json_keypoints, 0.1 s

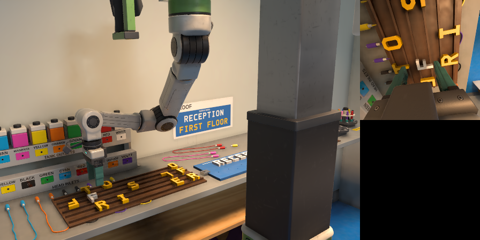R 522 301 938, 0 -1 -100, -100 -2 0, 64. Base. Camera -552 637 1406, 81 -54 -23, -56 -83 -2
{"arm": {"points": [522.6, 301.5, 1057.7, 564.2, 301.4, 937.5, 480.3, 300.0, 937.8]}, "base": [0.0, 0.0, 0.000]}

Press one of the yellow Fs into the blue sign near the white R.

{"arm": {"points": [513.4, 357.2, 1057.4, 555.7, 358.2, 937.5, 471.7, 356.6, 937.3]}, "base": [-0.1, 0.1, 0.000]}
